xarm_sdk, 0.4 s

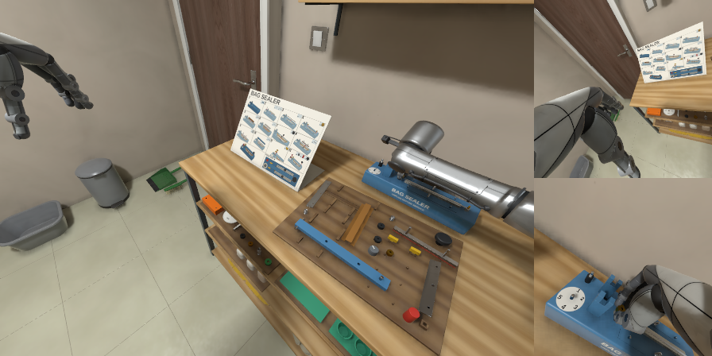R 761 -453 84, 3 -2 -100, 71 -70 4, 7, tips 16 37 134, 25 60 135, 6 61 134, -11 44 64. L 473 399 414, 0 0 -100, -100 0 0, 104, tips 9 10 133, 25 -112 135, 6 -113 135, -11 -113 131. Base. Camera 139 5 569, 76 5 -65, 6 -100 0
right.set_servo_cartesian([761.4, -453.5, 84.0, 177.6, -0.4, 45.4])
right.set_gripper_position(60)
right.move_thumb(16.4, 37.1, 133.5)
right.move_index(25.2, 60.2, 134.9)
right.move_middle(6.3, 61.2, 134.2)
right.move_ring(-10.5, 44.1, 63.7)
left.set_servo_cartesian([472.5, 399.3, 413.8, 179.9, 0.0, -90.0])
left.set_gripper_position(850)
left.move_thumb(8.8, 10.0, 133.1)
left.move_index(24.9, -112.4, 134.9)
left.move_middle(6.5, -112.6, 135.3)
left.move_ring(-11.3, -113.3, 131.3)
base.move(0.0, 0.0, 0.0)

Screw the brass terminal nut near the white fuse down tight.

right.set_servo_cartesian([762.2, -453.2, 84.6, 177.3, -0.2, 23.4])
right.set_gripper_position(0)
right.move_thumb(18.4, 64.1, 121.5)
right.move_index(22.5, 46.3, 128.8)
right.move_middle(5.8, 49.2, 128.1)
right.move_ring(-11.5, 45.9, 60.7)
left.set_servo_cartesian([472.7, 399.4, 413.7, 179.9, 0.0, -90.0])
